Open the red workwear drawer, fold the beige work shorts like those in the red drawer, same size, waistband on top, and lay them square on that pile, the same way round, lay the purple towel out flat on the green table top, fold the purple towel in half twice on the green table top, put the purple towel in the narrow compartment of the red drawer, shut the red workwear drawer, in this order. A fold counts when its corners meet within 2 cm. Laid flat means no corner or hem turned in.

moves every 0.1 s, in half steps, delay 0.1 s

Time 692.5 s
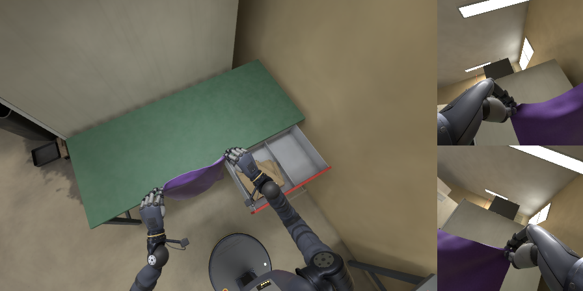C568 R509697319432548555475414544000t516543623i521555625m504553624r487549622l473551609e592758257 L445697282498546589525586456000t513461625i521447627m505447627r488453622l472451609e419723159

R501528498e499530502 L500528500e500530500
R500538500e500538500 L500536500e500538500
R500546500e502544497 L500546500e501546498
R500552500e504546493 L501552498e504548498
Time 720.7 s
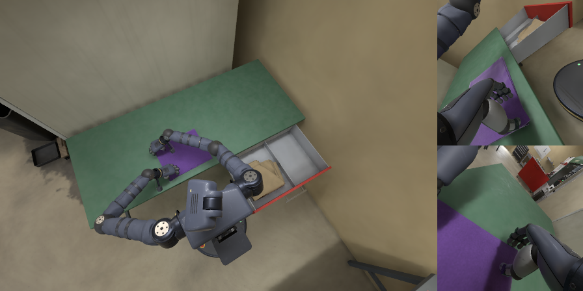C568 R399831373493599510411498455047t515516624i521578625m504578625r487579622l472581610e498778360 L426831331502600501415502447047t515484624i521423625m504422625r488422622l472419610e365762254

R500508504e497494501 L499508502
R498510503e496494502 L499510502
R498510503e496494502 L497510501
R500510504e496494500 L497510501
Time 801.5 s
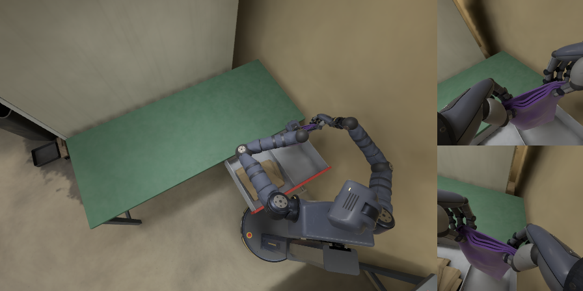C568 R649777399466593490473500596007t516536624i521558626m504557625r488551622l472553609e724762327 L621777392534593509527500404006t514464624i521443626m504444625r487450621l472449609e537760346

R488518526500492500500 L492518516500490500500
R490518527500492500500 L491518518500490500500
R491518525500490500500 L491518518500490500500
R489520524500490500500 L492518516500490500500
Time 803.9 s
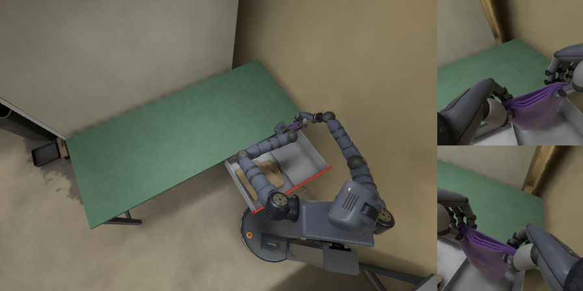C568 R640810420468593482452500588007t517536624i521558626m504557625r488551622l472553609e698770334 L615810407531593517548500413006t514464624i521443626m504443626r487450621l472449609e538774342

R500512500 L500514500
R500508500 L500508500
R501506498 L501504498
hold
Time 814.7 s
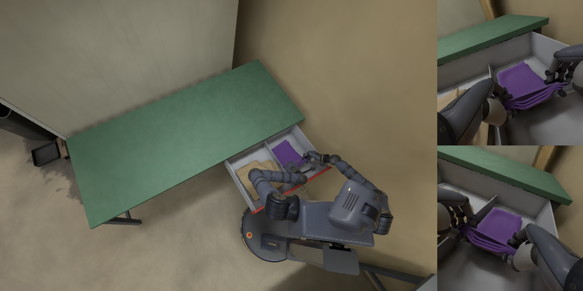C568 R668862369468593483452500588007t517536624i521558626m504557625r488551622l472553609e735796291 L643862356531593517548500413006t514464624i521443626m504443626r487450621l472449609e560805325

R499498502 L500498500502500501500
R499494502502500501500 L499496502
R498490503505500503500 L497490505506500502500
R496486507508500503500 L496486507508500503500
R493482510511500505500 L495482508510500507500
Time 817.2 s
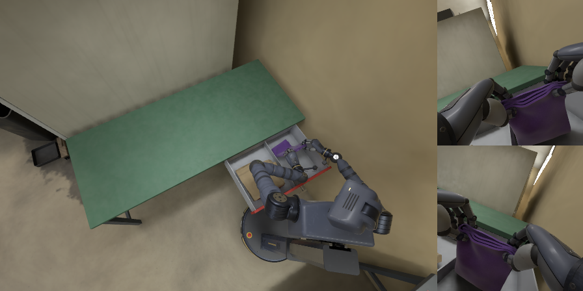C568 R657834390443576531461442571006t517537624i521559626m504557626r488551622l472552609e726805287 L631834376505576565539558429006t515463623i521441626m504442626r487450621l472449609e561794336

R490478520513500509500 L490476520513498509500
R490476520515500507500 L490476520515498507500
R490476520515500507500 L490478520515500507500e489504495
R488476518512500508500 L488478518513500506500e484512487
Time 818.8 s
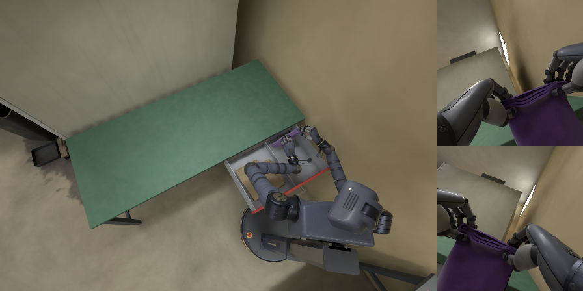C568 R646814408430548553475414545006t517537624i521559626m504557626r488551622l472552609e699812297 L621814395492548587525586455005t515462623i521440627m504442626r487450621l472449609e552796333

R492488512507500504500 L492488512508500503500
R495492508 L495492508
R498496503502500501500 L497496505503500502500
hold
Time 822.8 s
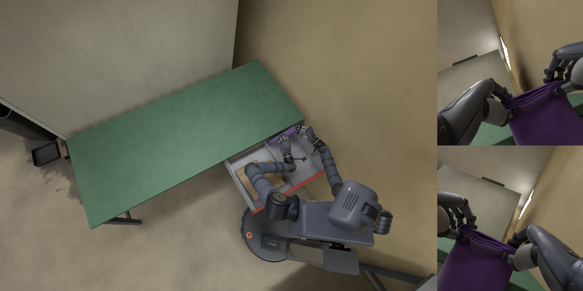C568 R644823412429544555477412541006t517537624i521559626m504557626r488551622l472552609e693812300 L619823399491544590523588459005t515461623i521440627m504442626r487450621l472449609e554798331

R515506474 L515506474
R512508474 L512508474498500499500
R514510475498500499500 L512510474
R515510474497500498500 L514510475497500498500
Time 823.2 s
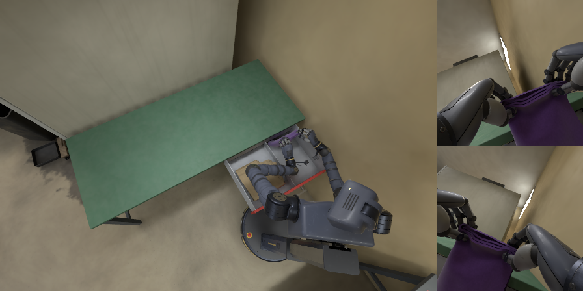C568 R647824406429544555477412542006t517537624i521559626m504557626r488551622l472552609e695814294 L622824393492545589523588458005t515461623i521440627m504442626r487450621l472449609e556800329

R514510475497500498500 L515510474497500498500
R514510475497500498500 L515510474497500498500e506522476
R514510475497500498500 L514510475497500498500e506522476
R514510475496500500500 L511510476497500498500e508516481
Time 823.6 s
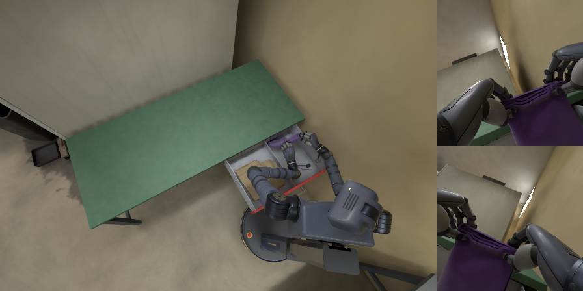C568 R650827401430547553475414544006t517537624i521559626m504557626r488551622l472552609e699816289 L625827388492547588524586456005t515462623i521440627m504442626r487450621l472449609e558804325

R514512475496500500500 L512512477497500498500e509518479
R512514477497500498500 L514514475495500497500e509524472
R512514477495500497500 L514514475495500497500e509520475
R512512477493500496500 L512512477495500497500
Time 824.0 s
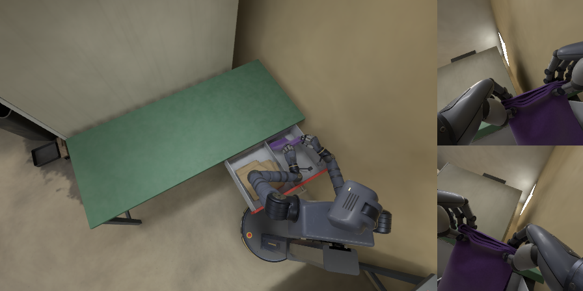C568 R653830396431550552474416547006t517537624i521559626m504557626r488551622l472552609e702817284 L628830383493551586526584453005t515462623i521440627m504442626r487450621l472449609e560808320

R512512477492498495500 L512514477493500496500
R512516477492498495500 L512514477492500495500
R512514477491500496500 L511514479491500496500
R512514477491500496500 L511514479491500496500
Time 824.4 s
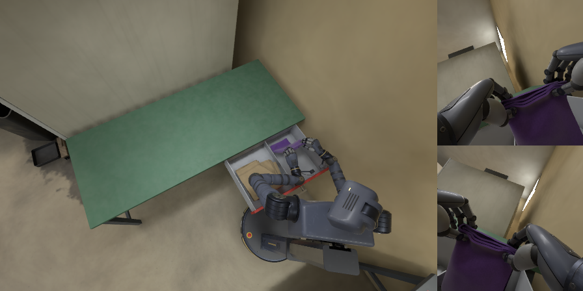C568 R656833391432556548471420552006t517537624i521559626m504557626r488551622l472552609e707817279 L631833378495555583529580448006t515462623i521440627m504442626r487450621l472449609e562810317

R511516479492500495500 L511516479492500495500
R510516480492500495500 L511516479492500495500
R511518479492500495500e529494485 L511518479490500493500
R511518479491500496500r500499499 L511518479490500493500
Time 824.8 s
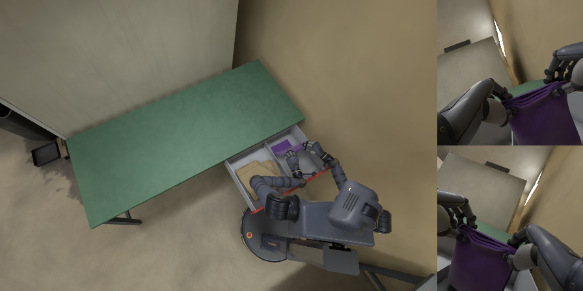C568 R658837386435561544468425557006t517537624i521559626m504557626r488551622l472552609e713816276 L633837373497561579532576443006t515462623i521441627m504442626r487450621l472449609e564812315

R510518480489500495500 L510518480489500495500
R509516482488500492500 L509518482487500494500
R508518484487500491500 L508518484487500491500
R508520484487500491500i499485495 L508518484487500491500
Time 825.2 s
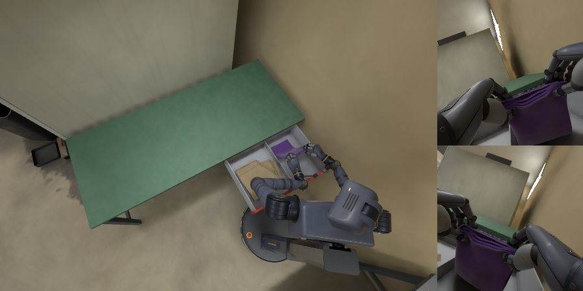C568 R661841382438568539465431564006t517537624i521559626m504557625r488550621l472552609e719814274 L636841369500568573535569436006t515462623i521441626m504442626r487450621l472449609e565814312

R510518485485500493500 L508518484485500493500
R509518487485500493500 L508520484485500493500
R507520485487500491500t500520492r500499500 L507520485485500493500e502502494
R507522485487500491500m500493497 L507520485487500491500e500502496
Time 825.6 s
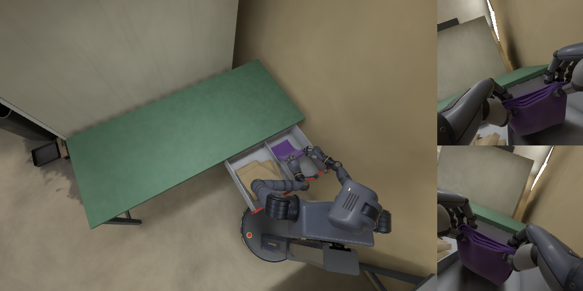C568 R663845378442575531461440570006t517536624i521558626m504557625r488550621l472552609e725810274 L638846365504575566539559430006t515463623i521441626m504442626r487450621l472449609e565815310

R507520485484500492500 L507520485487500491500
R508520488484500492500 L507522485484500492500
R508520488487500491500 L506520487484500492500
R508520488487500491500 L506520487485500493500
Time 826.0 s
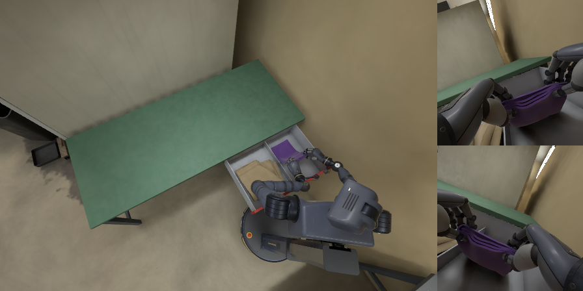C568 R664850375446581523458451576006t517536624i521558626m504557625r487550622l472552609e730806276 L639850362509581557542549424006t514463624i521442626m504442626r487450621l472449609e565816308

R506518487487498491500t501521492e523476515 L506518487487500491500
R506518487485498493500 L505518489487500491500
R508518488484500492500i499486495 L505520489484500492500
R508520488485500490500 L506520487484500492500
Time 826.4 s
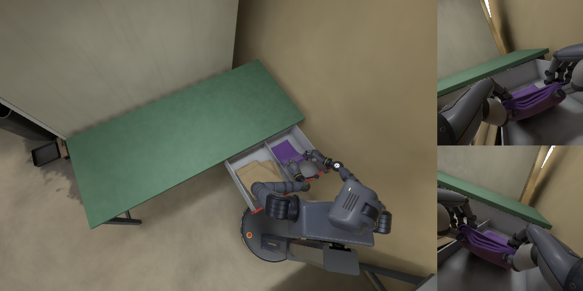C568 R666855372451586514455462581006t516536624i521558626m504556625r487550622l472552609e734802279 L641855359514586549545538419006t514464624i521442626m504443626r487450621l472449609e565817305

R506518487487500491500l501499500 L508518488487500491500
R506518487485500493500i500486495 L507516490487500491500
R507516490485500493500 L504516491485500493500e497498505
R507516493488500492500 L504516491487500494500e495496511
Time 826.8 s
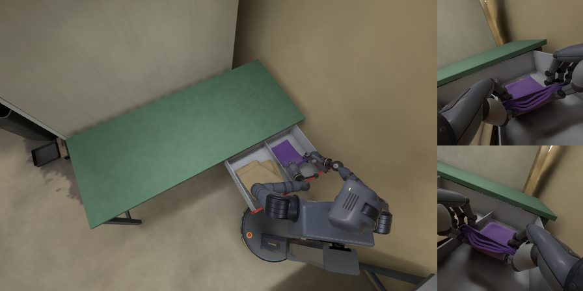C568 R667859369456590504453473584006t516535625i521557626m504556625r487550622l473551609e736799281 L642859356520590539547526416006t514464624i521443626m504443626r487450621l472449609e565817304

R504514493490500493500 L504512493490500493500e496496507
R503508495492500495500 L503510495492500495500
R500504496493500496500 L500506496
R499504497 L499504497496500500500
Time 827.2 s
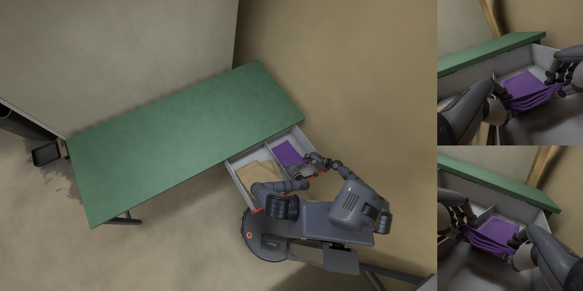C568 R669861368460592498452481586006t516535625i521557626m504556625r487550622l473551609e736798282 L643862355523592533548518414006t514464624i521443626m504443625r487450621l472449609e565817305

hold
hold
hold
L501498498t503482494i500512496l500499500
L502498497t502490497i500506498m500503499r500496501l500495500
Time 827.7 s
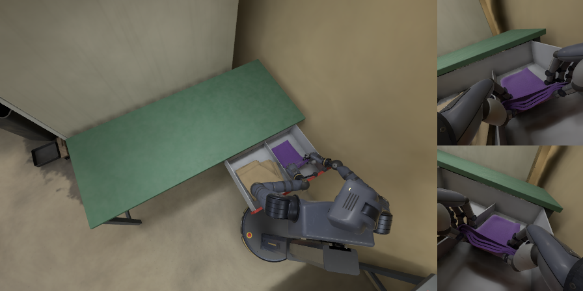C568 R668862368461592497452482586006t516535625i521557626m504556625r487550622l473551609e736799282 L643862354523592531548517414006t514464624i521443626m504443625r487450621l472449609e565817305

L500498496t501499499i500500499m500498499r500491500l500493500
L500498496t501502500i500497499m500497499l500492500
L502498497t501504500i500495499m500494499r500491500l500493500
L502498497t501504500i500495499l500493500
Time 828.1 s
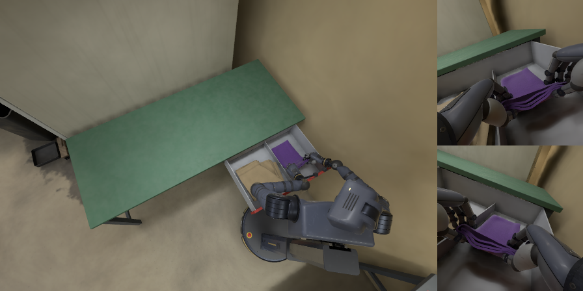C568 R668862368461592497452482586006t516535625i521557626m504556625r487550622l473551609e736799282 L644862354523592531548517414013t514467624i521440625m504440625r487442621l472441609e565817305

L501498498t501506500i499493500m500494500r500493500l500492500
L501498498i500496500l500494500
L502498497t500504500i500496500m500496500r500495500l500494500
L502498497t500504500i500497500m500496500r500495500l500495500
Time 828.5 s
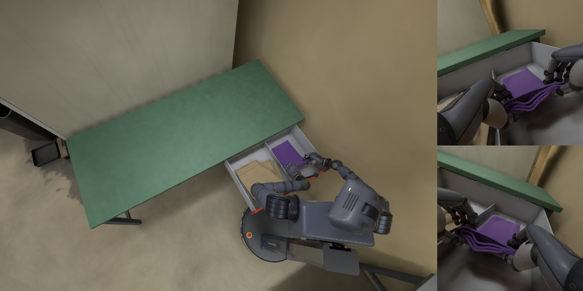C568 R668862368461592497452482586006t516535625i521557626m504556625r487550622l473551609e736799282 L644861353523592531548517414025t515473624i521433625m504433625r487434621l472432609e565817304

L502498497t500504500i500496500m500496500r500495500l500495500
L500498496t500504500i500496500m500496500r500496500l500496500
L500498496t500504500i500496500m500496500r500496500l500496500
L502496497t500504500r500496500l500497500
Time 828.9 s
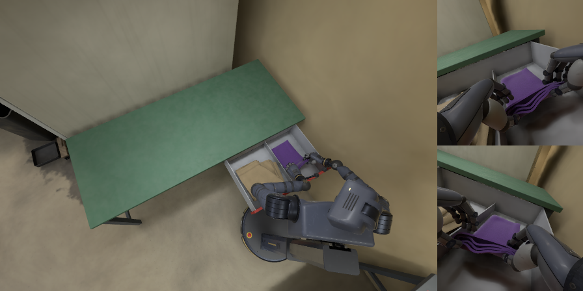C568 R669862368461592497452482586006t516535625i521557626m504556625r487550622l473551609e736799282 L644861352523592531548517414035t515478624i521428625m504428625r487428621l472426609e565818304

L501494498l500498500
L500492500t500502500i500498500m500498500r500498500l500498500
L497486501498500499500
L497478498t500503500i500497500m500497500r500497500l500497500
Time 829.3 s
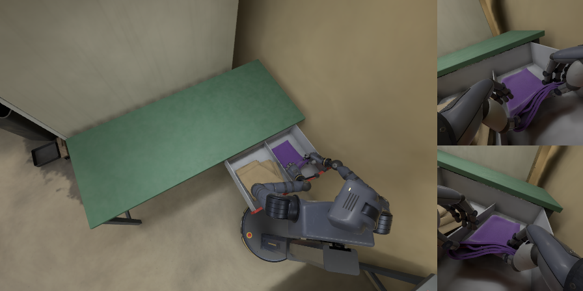C568 R669862368461592497452482586006t516535625i521557626m504556625r487550622l473551609e736799282 L645859352523592531548517414041t515481624i521425625m504425625r487424621l472423609e565817304

R501502498498500499500 L497470498497500498500
R502504497 L496464500495500497500t500504500i500496500m500496500r500496500l500496500e491496511
R502506497498500496500 L494454498495500497500t500504500e490494515
R503508495497500493500 L492448497493500496500
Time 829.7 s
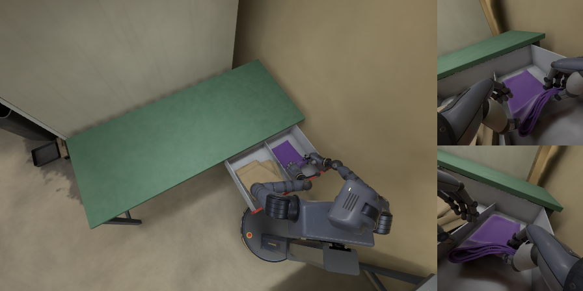C568 R669863367461592496452483586006t516535625i521557626m504556625r487550622l473551609e736799282 L644853352525593528548513413048t515485624i521421625m504421625r487421621l472419609e563817306

R503510492497500493500 L485450493492500495500t500501500l500499500
R504514491495500492500 L477454492493500496500
R504516491495500492500 L473458490494500498500
R503516492495502492500 L476460489492500497500
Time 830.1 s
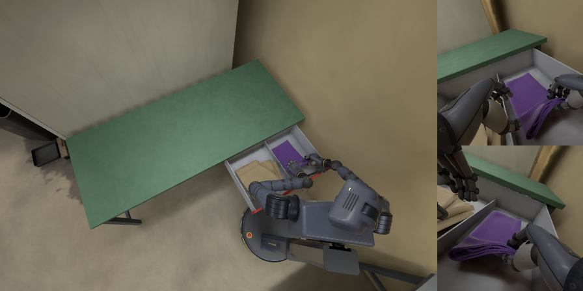C568 R670865365466594494452488587006t516535625i521557626m504556625r487550622l473551609e736799283 L640842350528593524548507413051t515487624i521420625m504420625r487420621l472417609e560816307

R504516491494502491500 L478466490e481494507
R505516489494500491500 L479470491495500497500
R505516492495500492500 L484474495
R503514492495500492500m501493498 L486478496497500498500
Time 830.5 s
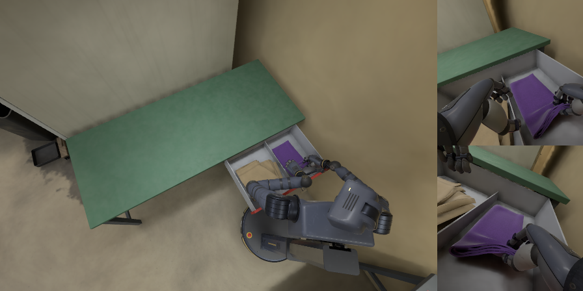C568 R671869363472595490452495587006t516535625i521557626m504556625r487550622l473551609e736799283 L636835348530593520548503413051t515487624i521420625m504420625r487420621l472417609e556815308

R503512492495500492500 L489482495497500498500
R503510492497500493500i499486495r500499500 L491488496
R502508494498500496500t501523492 L495492497
R500506496 L497494498
